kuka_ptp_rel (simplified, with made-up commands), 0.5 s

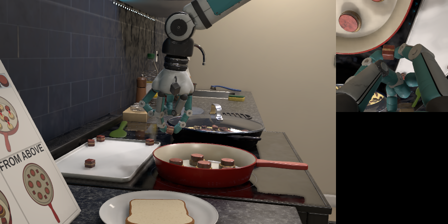R joints 2 43 80 -6 51 45, 716 -42 96, 10 -9 -99, 72 -68 13, 39, tips 0 28 100, 13 -2 146, 16 22 108, -16 22 108, -14 -15 147. Torso joints 751. Base. Camera 562 963 282, 15 -98 -15, -99 -16 4

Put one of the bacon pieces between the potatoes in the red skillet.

PTP_REL {A1 -8.79, A2 -8.64, A3 14.65, A4 -0.10, A5 -2.63, A6 27.12}
GRIP(39.0)
